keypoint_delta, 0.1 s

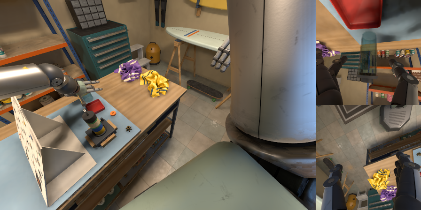R 289 216 424, 0 100 0, -87 0 -50, 126, tips 0 -75 145, 23 74 147, 0 74 147, -23 74 147. L -449 448 504, -35 70 62, -87 0 -49, 104, tips 0 62 145, 23 -102 129, 0 -60 147, -23 -102 129. Base. Camera 578, 0 75 66, 100 0 0

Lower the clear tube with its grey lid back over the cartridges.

R500500500501500500500500500 L494504514513500507487500492t500491500i500500500m500509500r500500500 B500500500
